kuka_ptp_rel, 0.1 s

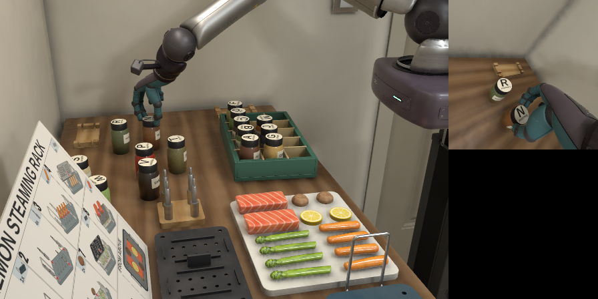R joints 40 72 52 75 77 -57 -84, 683 -189 945, 0 0 -100, 62 -79 0, 43, tips 15 17 125, 24 75 125, 7 75 125, -10 40 66, -22 39 59. Torso joints 806. Base. Camera 632 997 1408, -11 -90 -43, -99 12 1

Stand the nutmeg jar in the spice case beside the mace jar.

GRIP(34.8)
SET_thumb({thumb_x 0.0, thumb_y 1.1, thumb_z 0.0})
SET_index({index_x 0.0, index_y -1.7, index_z 0.0})
SET_middle({middle_x 0.0, middle_y -1.7, middle_z 0.0})
